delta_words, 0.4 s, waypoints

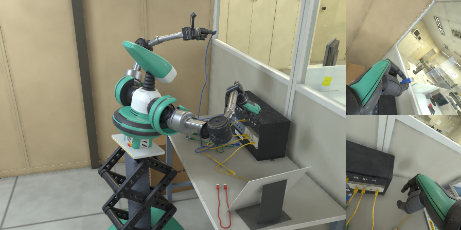R 419 729 1559, 3 98 20, 99 0 -11, 14, tips 15 26 124, 16 67 126, 6 44 74, -10 40 66, -22 39 59. L 239 340 1956, 95 16 25, 26 -3 -97, 1, tips 16 -36 124, 16 -58 125, 7 -45 63, -10 -43 56, -22 -42 51. Base. Camera 1776, 0 41 91, 100 0 0

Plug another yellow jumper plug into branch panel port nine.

Rt500500500i500500500m500500500r500500500l500500500 L right 0 close 1t503477490i504522490m500500500r500501500l500500500 B500500500
